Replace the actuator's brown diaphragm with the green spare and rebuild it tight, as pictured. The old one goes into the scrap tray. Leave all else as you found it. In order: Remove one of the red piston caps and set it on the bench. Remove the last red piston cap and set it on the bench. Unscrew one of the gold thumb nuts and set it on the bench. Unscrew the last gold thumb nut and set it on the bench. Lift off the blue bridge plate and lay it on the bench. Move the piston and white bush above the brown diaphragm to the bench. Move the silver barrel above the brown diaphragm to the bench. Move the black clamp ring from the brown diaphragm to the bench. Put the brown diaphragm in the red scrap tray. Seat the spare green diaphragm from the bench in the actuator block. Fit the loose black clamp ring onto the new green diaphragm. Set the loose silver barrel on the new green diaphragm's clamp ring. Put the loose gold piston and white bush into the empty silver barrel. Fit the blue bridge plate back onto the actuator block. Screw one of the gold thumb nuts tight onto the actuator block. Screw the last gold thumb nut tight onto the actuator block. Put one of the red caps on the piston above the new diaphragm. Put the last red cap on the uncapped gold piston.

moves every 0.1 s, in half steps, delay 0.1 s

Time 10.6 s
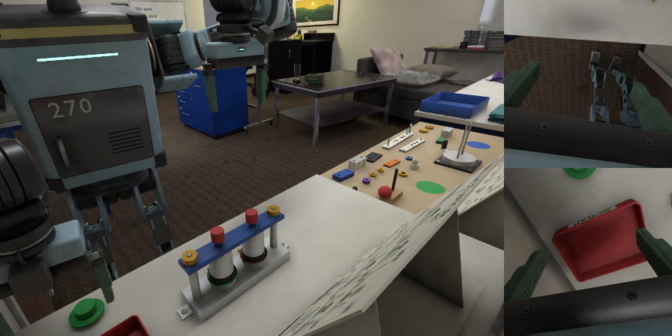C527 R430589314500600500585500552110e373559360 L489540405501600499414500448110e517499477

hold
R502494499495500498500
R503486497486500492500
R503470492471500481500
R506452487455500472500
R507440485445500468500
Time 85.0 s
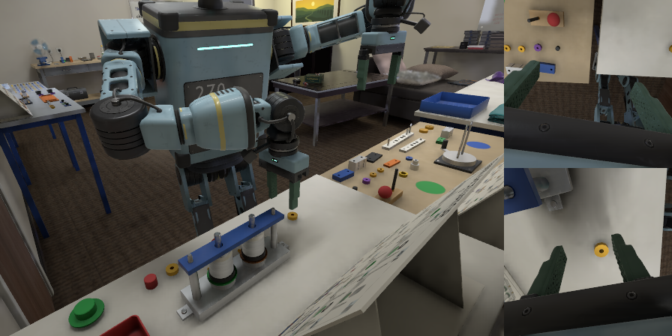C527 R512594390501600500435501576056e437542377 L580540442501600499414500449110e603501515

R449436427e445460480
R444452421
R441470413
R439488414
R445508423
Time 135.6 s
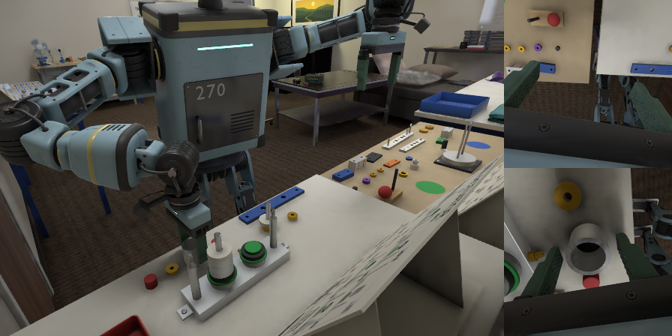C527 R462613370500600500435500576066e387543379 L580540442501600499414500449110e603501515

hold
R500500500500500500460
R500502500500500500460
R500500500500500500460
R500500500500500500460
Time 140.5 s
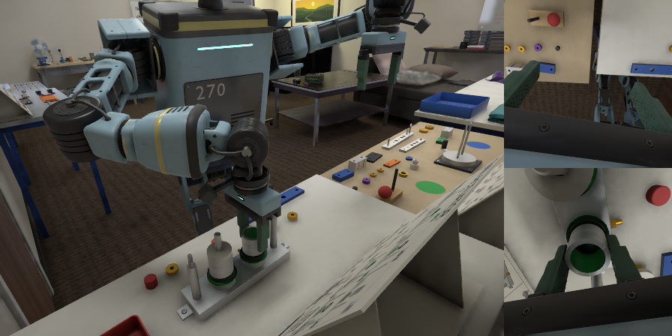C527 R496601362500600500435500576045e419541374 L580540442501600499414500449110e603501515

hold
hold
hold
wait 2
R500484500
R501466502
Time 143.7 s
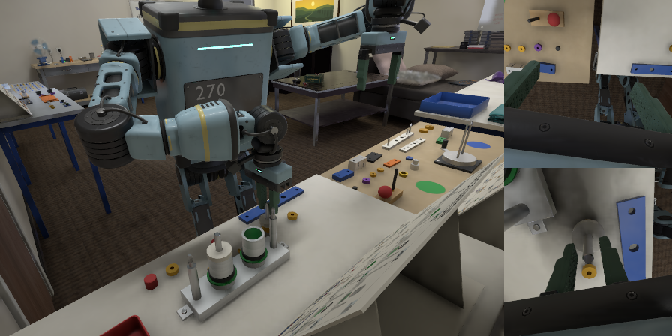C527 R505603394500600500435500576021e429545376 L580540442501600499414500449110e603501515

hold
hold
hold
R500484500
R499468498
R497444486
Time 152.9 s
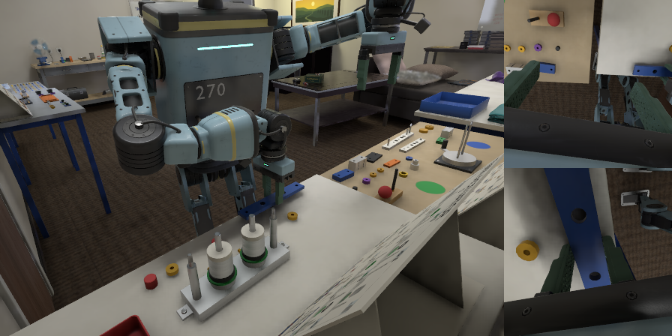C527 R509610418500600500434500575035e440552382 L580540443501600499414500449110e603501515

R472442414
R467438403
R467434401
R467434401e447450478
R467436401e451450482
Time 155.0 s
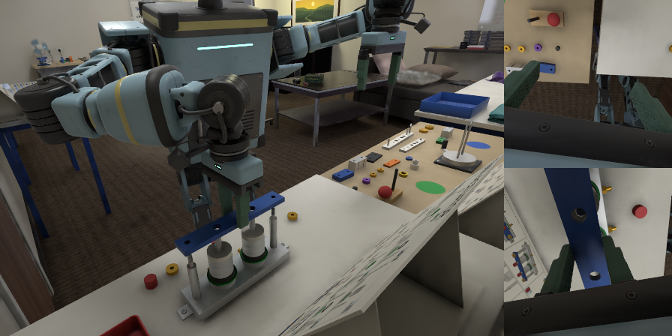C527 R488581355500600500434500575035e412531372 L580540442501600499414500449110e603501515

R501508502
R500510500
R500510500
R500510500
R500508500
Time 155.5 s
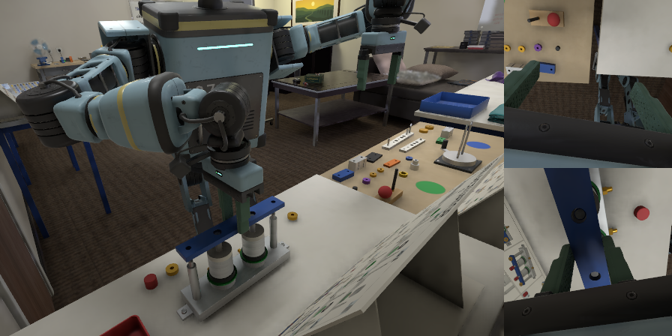C527 R488584355500600500434500575035e412533372 L580540442501600499414500449110e603501515

R500510500
R498510501
R500510500
R500512500
R500510500
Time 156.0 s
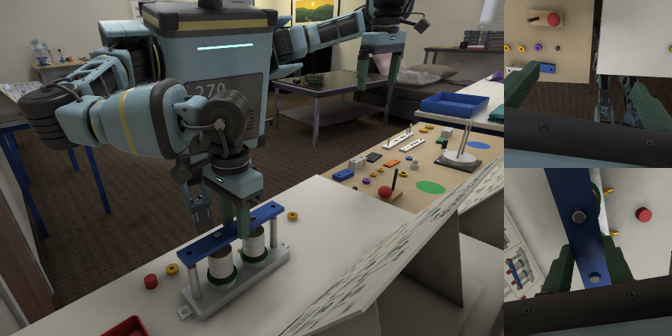C527 R488587355500600500434500575035e412534372 L580540442501600499414500449110e603501515

R500508500
R500508500
R500510500e499498498
R500512500e499498498
R500512500
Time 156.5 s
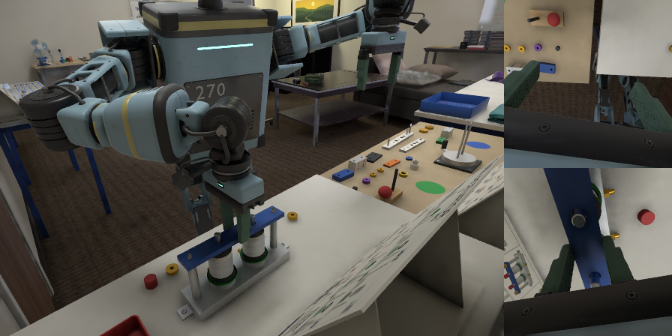C527 R488590355499600500434500575035e413535372 L580540443501600499414500449110e603501515

R500512500
R500514500
R500500500500500500500
R500500500502500499500
hold
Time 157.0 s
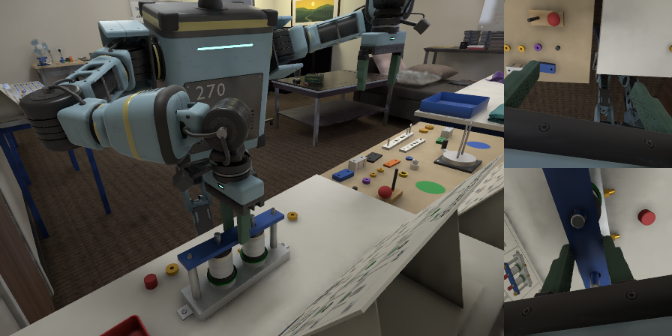C527 R488590356499600500434500575035e413535372 L580541443500600500414500449110e603501515

hold
hold
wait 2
R500502500
R500506500
R500510500
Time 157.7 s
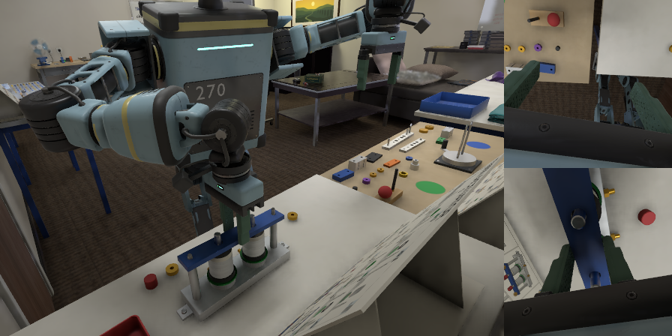C527 R488591355500600500434500575035e412535372 L580540442501600499414500449110e603501515

R500512500
hold
hold
R500504500498500501521
R500502500
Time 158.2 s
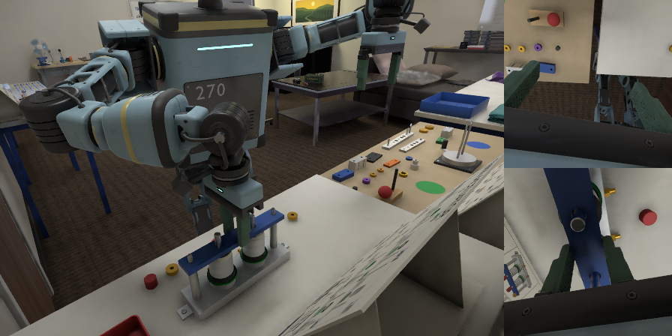C527 R488592355501600501434500575035e412536372 L580540443501600499414500449110e603501515

hold
hold
hold
hold
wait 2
R498486501
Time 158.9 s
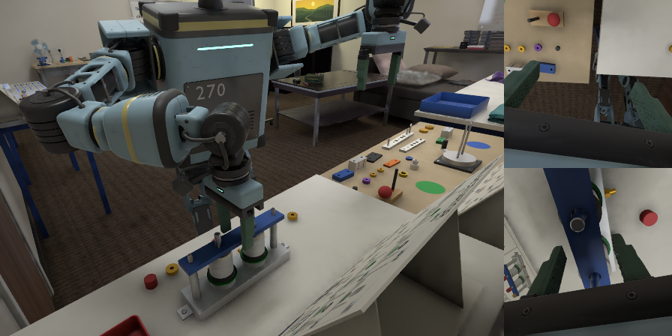C527 R488592355500600500434500575056e412536372 L580540442501600499414500449110e603501515

R496468501500500500489
R484452502
R465448503
R444462504
R428484508
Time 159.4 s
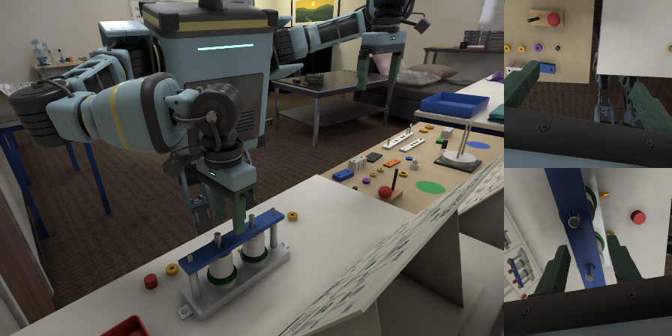C527 R484583356500600500434501575045e408532372 L580540442500600499414500449110e603501515

R424508510
R428524508
R435552508e436510518
R439574508
R443584507
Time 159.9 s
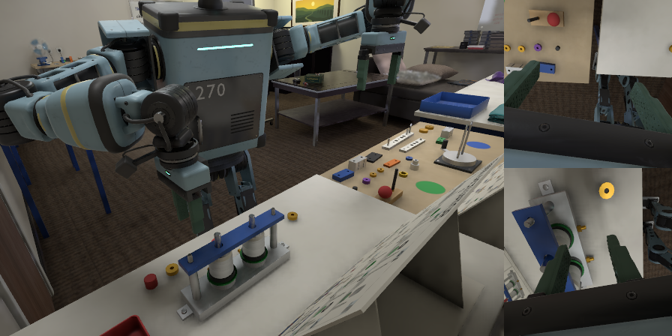C527 R465587358501600500434501575045e389532375 L580540443500600499414500449110e603501515

R446578505
R461560504
R477536502
R490516502
hold
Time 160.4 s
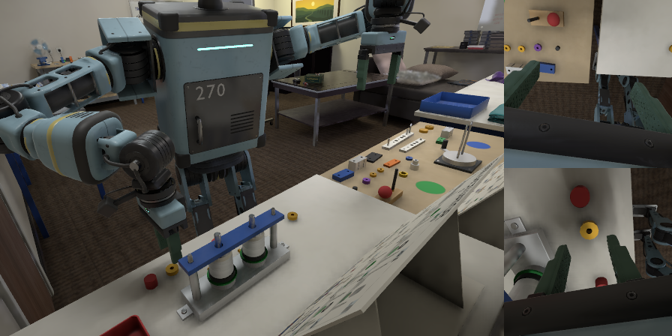C527 R453604359501600500434500575045e379538380 L580540442501600499414500449110e603501515

hold
R500500500
R500502500
R499512498
R499526498
R499540498
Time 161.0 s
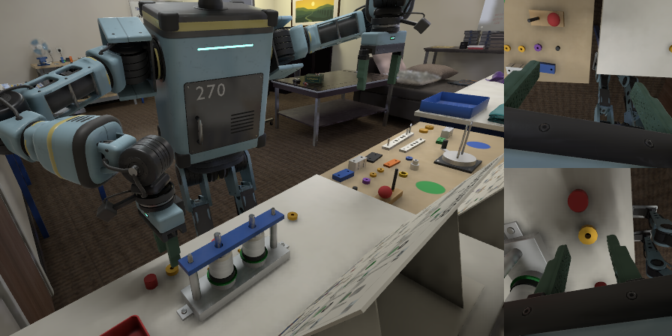C527 R453607359500600500434500575045e379538381 L580540443501600499414500449110e603501515

R500546500
R498538501
R500524500
R500512500
hold
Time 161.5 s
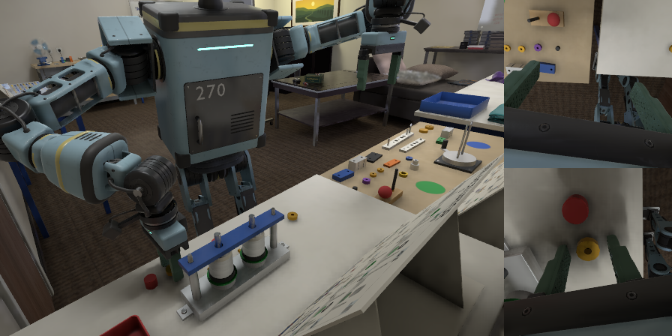C527 R452616359500600500434500575045e380542381 L580540442501600499414500449110e603501515

hold
R500500500501500502460
R500500500501500502460
R502500499500500500460
R500498500500500500472
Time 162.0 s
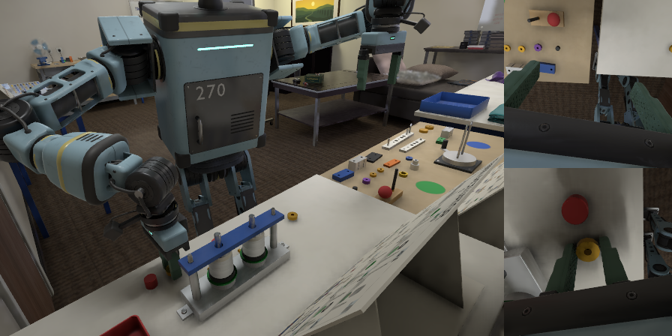C527 R452616359500600500434499575024e381542381 L580540442501600499414500449110e603501515

hold
hold
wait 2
R499490498500498500500
R501478497500492500500
R505464496500474500500
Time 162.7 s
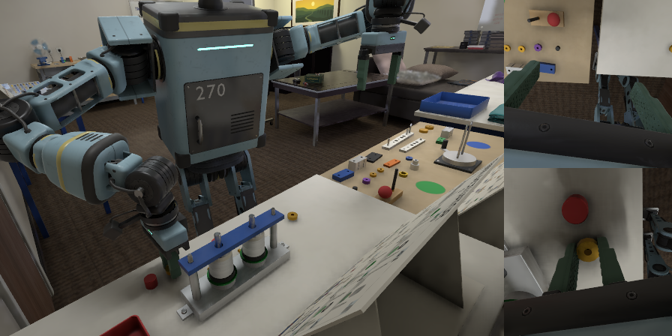C527 R452615359500600500434499575024e380542381 L580540442501600499414500449110e603501515

R510452492500454500500e503474492
R517438483500436500500e510468488
R522430474500426500500e518470487
R525430471502422499500e522472485
R527428468500420500500
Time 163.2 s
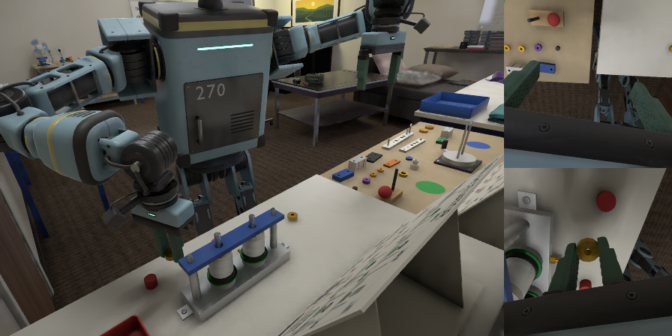C527 R456601356500600500407500537024e383536378 L580540443501600499414500449110e603501515

R525432471500422500500
R527434470499426498500
R530454467500432500500
R531472464500442500500
R527488468500456500500
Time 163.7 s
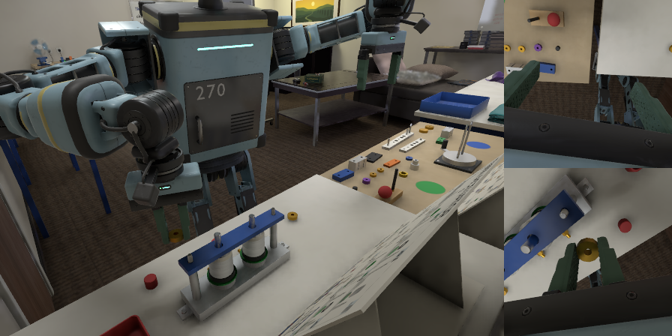C527 R463584347500600500405500468024e391529375 L580540443501600499414500449110e603501515

R519496478500470500500
R508500488500484500500
R503500497
R500500500
hold
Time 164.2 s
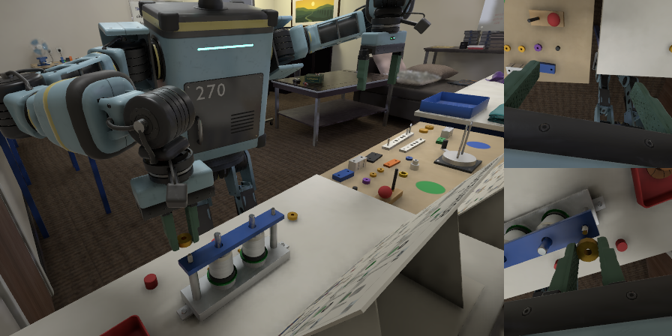C527 R467582342499600501416500446024e397529373 L580540442501600499414500449110e603501515

hold
R503502497
R504502494
R506502493
R506502493497500499500
R506504493
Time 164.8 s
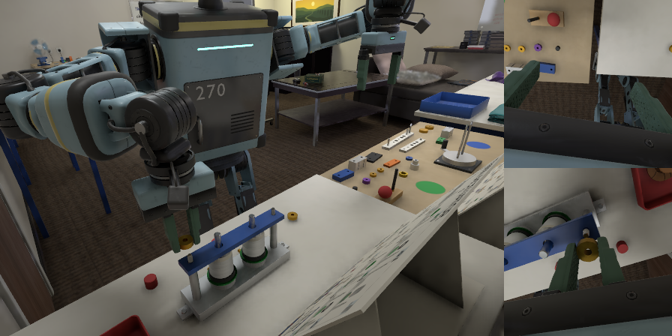C527 R468583341500600501416500446024e398529373 L580540442501600499414500449110e603501515

R503504492
R504506494
R503508497
R502510499
R500510500
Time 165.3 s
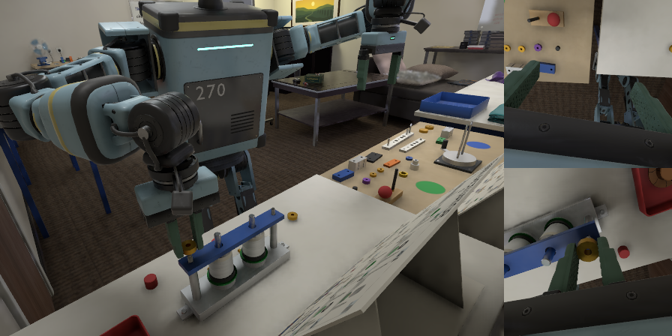C527 R470584339500600500416500446024e399530373 L580540442501600499414500449110e603501515

R500510500e500496500
R500510500
R500508500
R500512500
R499510498
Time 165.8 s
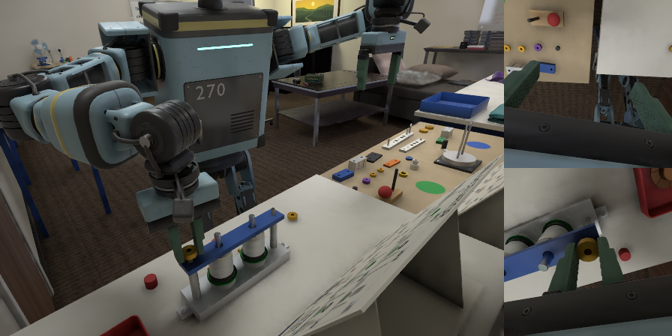C527 R469587340500600500416500446024e399530373 L580540443501600499414500449110e603501515

R500508500
hold
hold
hold
R502502499500546500500
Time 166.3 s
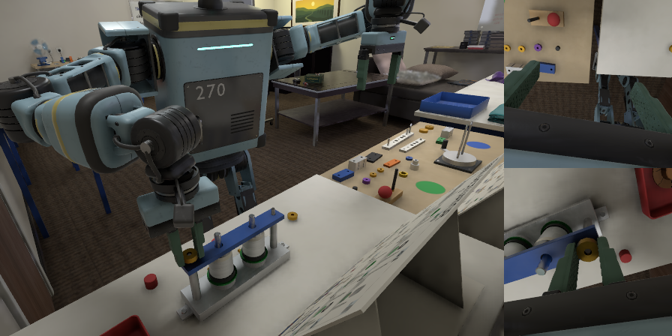C527 R469589340500600500416500446024e399530373 L580540443501600499414500449110e603501515

R502502499500594500500
R502502499500612500500
R502502499500614500500e500502500
R502502499500614500500
R500502500500614500500
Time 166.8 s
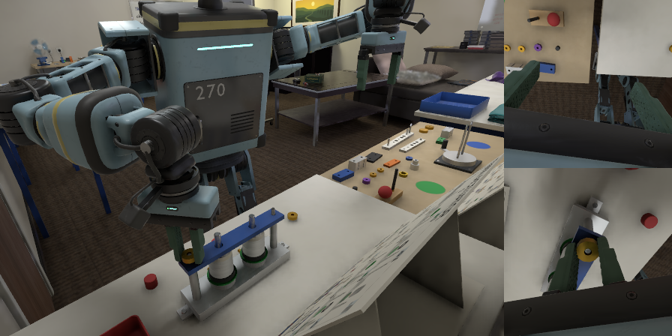C527 R469589340500600500404500530024e399532373 L580540443501600499414500449110e603501515

R500502500500614500500
R500502500502614499500e500502500
R500502500500612500500
R500502500500614500500
R500502500502614499500
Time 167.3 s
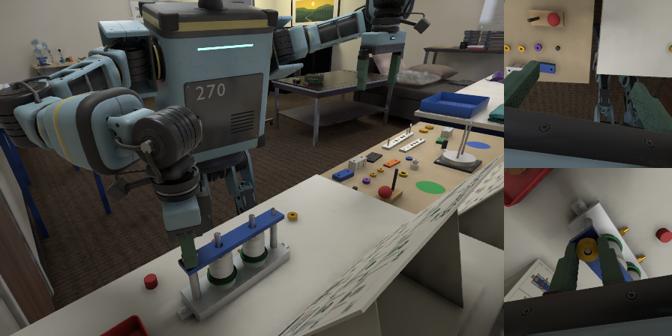C527 R469589340500600499480500598024e399533373 L580540443501600499414500449110e603501515

R500502500500612500500
R500502500500612500500e500502500
R500502500502614499500
R500502500500614500500
R500502500500612500500
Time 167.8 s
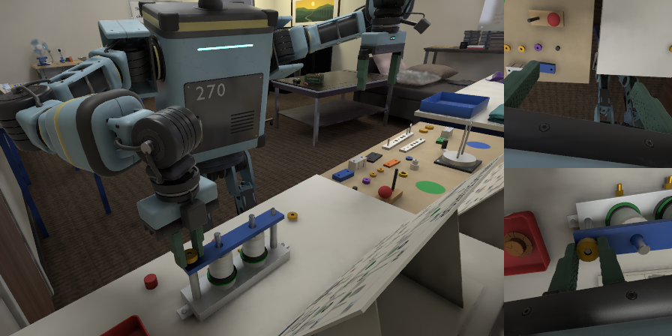C527 R469589340500600500576500565024e400535373 L580540443501600499414500449110e603501515

R500502500502612499500e501504502
R500502500500614500500
R500502500500614500500
R500502500499616498500
R500502500500618500500e498506501
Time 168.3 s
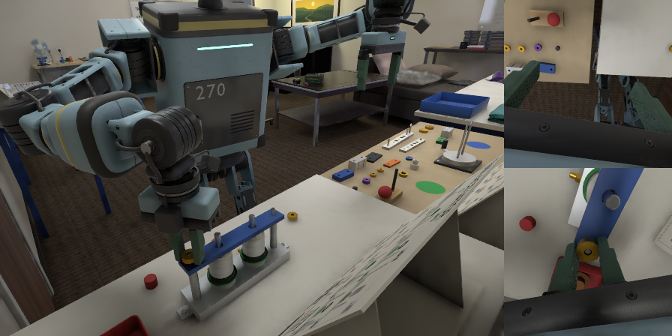C527 R469589340500600500593500464024e400537374 L580540443501600499414500449110e603501515

R500502500500620500500
R500502500500608500512
R500502500500564500500
hold
hold
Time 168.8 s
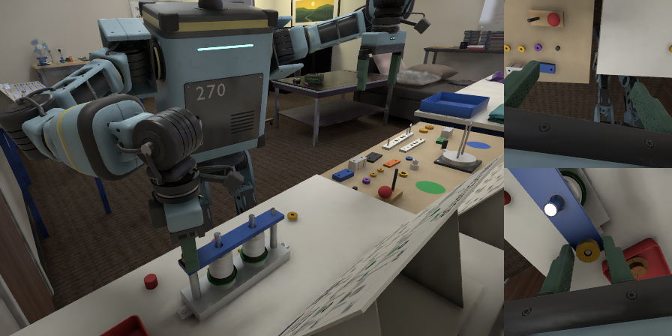C527 R469589340500600500535500406036e400539374 L580540442501600499414500449110e603501515

R500498500500490500500
R500500500500448500500
R500500500500404500500e496488500
R500500500500386500500
R499498498500386500500
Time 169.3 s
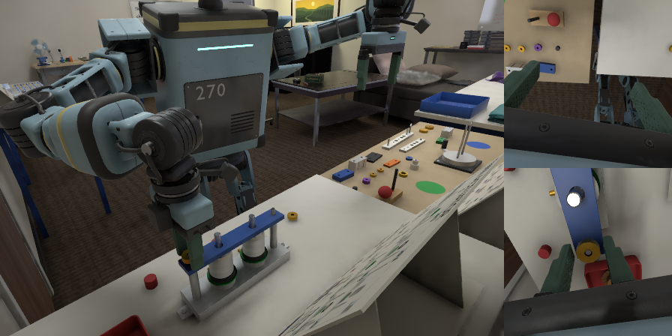C527 R469589340500600500575500434036e400538374 L580540442501600499414500449110e603501515

R500502500500384500500
R500500500500384500500e497490499
R500500500500384500500
R500500500500386500500
R500502500500386500500
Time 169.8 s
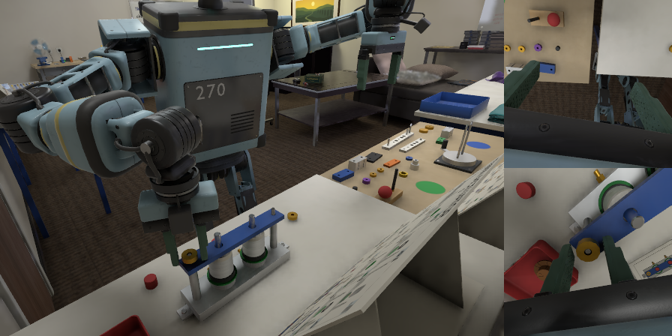C527 R469589339500600499597500525036e400536374 L580540442501600499414500449110e603501515

R500500500500384500500e499488498
R500500500500384500500
R500498500500384500500
R498502501500384500500
R500500500500384500500
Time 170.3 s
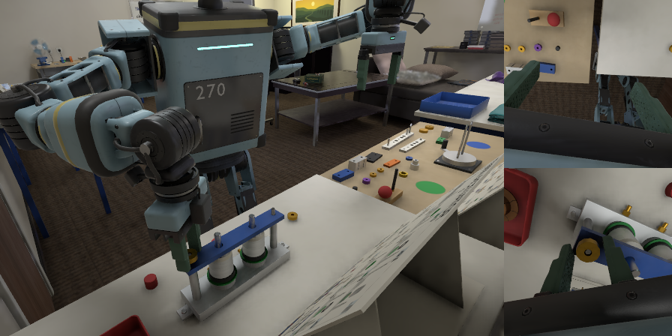C527 R469589340500600500512500599036e399534373 L580540443501600499414500449110e603501515

R500500500500386500500e501490497
R500500500498384501500
R500500500498384501500
R500500500500384500500
R500500500500384500500e499492498
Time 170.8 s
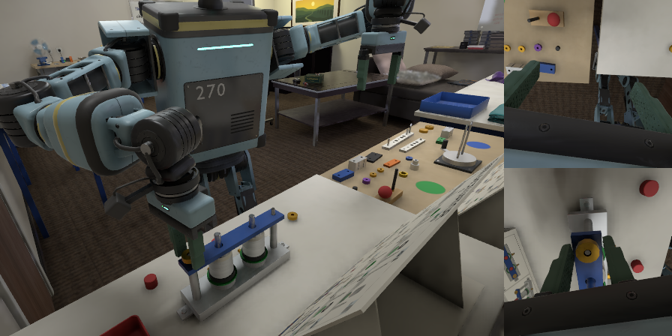C527 R469589340500600500417500556036e399533373 L580540442501600499414500449110e603501515

R500500500500386500500
R500500500500384500500
R502498499500384500500
R500500500500384500500e500492500
R500500500500396500500
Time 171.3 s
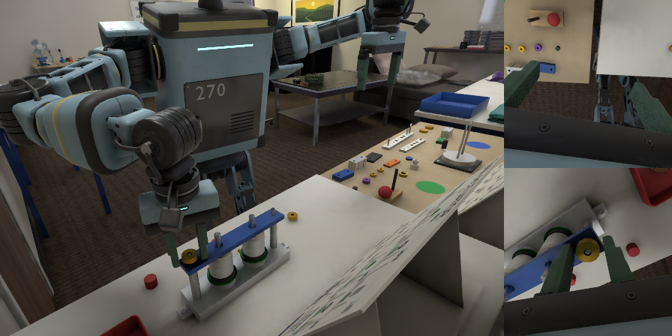C527 R469589340500600500412500453036e399531373 L580540442501600499414500449110e603501515

R500500500499438498500
hold
R500500500500498500500
hold
R500500500500500500464
hold
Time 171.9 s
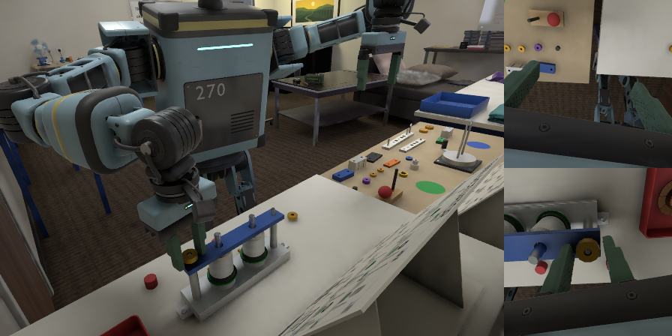C527 R469589340500600500436500423036e399531373 L580540442501600499414500449110e603501515

hold
hold
R500500500500512500500
R500500500500552500500
R500500500500592500500
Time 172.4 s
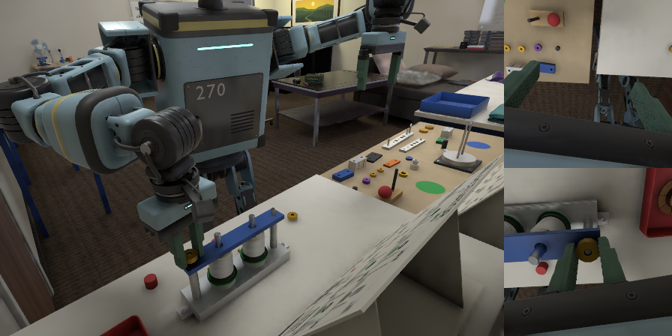C527 R469589340500600500434500425026e399531373 L580540442501600499414500449110e603501515

R500500500500610500500e502500499
R500500500500614500500
R500500500500614500500
R500500500500612500500
R500500500500612500500e502500499
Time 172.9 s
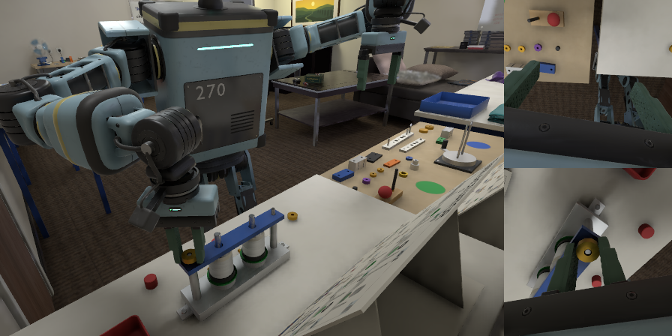C527 R469589340500600499400500502026e399532373 L580540442501600499414500449110e603501515

R500500500502614499500
R500500500502614499500
R500500500500614500500
R500500500500612500500e500502500
R500500500501612502500
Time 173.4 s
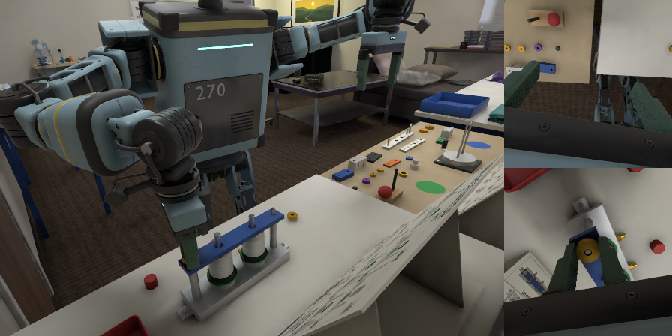C527 R469589340500600500464500593026e399533373 L580540442501600499414500449110e603501515

R498500501501614502500
R498500501500618500500
R500500500500620500500e500504500
R500500500500620500500
R500498500500618500500
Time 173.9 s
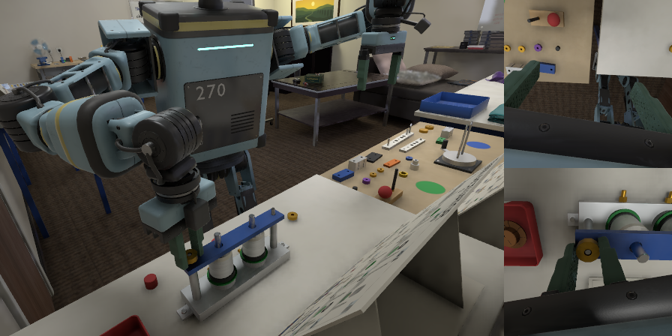C527 R469589340499600500566500575026e400535373 L580540442501600499414500449110e603501515

R500498500500616500500
R500498500500614500500e499502503
R500498500500612500500
R500498500500612500500
R500498500500614500500
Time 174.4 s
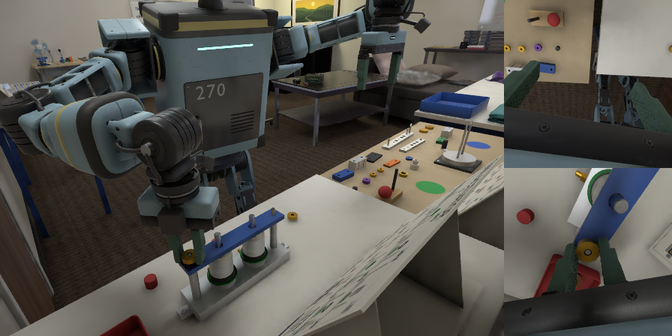C527 R469589340500600500597500477026e400536374 L580540442501600499414500449110e603501515

R500498500500600500510e498502501
R500498500500556500500
R498498501500518500500
hold
R500502500500486500500
